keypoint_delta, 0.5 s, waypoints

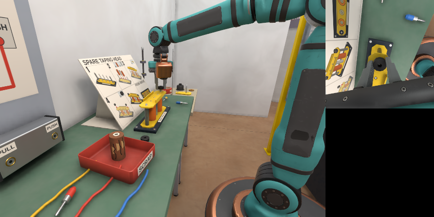R -10 179 795, 0 100 0, 98 0 18, 28. Camera 303, 0 35 94, 100 0 0

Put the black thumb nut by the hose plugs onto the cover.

R500506500528500517471500483
